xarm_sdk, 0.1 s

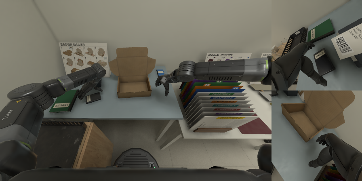R 470 -171 141, -6 -3 -100, 91 41 -7, 83, tips 15 -3 124, 21 96 126, 4 96 126, -13 96 122, -27 95 107. L 500 331 53, 0 1 -100, 39 -92 -1, 96, tips 15 27 115, 21 -120 115, 4 -121 116, -12 -122 113, -28 -114 95. Base. Head 0 49. Camera 73 -2 586, 66 0 -76, 0 -100 0
right.set_servo_cartesian([470.3, -170.6, 140.8, -176.1, 0.0, 114.3])
right.set_gripper_position(739)
right.move_thumb(14.9, -2.7, 124.4)
right.move_index(21.0, 95.8, 125.6)
right.move_middle(3.7, 95.7, 125.6)
right.move_ring(-12.7, 96.3, 122.0)
right.move_little(-27.3, 94.8, 107.1)
left.set_servo_cartesian([500.4, 331.0, 53.2, -179.6, -0.3, 23.2])
left.set_gripper_position(850)
left.move_thumb(15.3, 26.9, 114.6)
left.move_index(20.9, -120.4, 114.7)
left.move_middle(3.8, -120.9, 116.0)
left.move_ring(-12.3, -121.7, 112.5)
left.move_little(-27.7, -114.5, 94.7)
base.move(0.0, 0.0, 0.0)
head.move(0.1, 48.7)

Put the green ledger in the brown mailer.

right.set_servo_cartesian([469.6, -169.7, 141.4, -176.0, 0.1, 114.3])
right.set_gripper_position(738)
right.move_thumb(14.9, -2.9, 124.4)
right.move_index(21.0, 96.0, 125.6)
right.move_middle(4.5, 95.6, 125.5)
right.move_ring(-12.6, 96.5, 122.0)
right.move_little(-28.0, 96.7, 106.3)
left.set_servo_cartesian([499.8, 333.2, 53.0, -179.8, -0.2, 23.1])
left.set_gripper_position(845)
left.move_thumb(15.2, 26.5, 114.9)
left.move_index(20.9, -120.9, 115.0)
left.move_middle(3.8, -121.1, 116.5)
left.move_ring(-12.2, -121.2, 112.5)
left.move_little(-28.4, -117.2, 92.7)
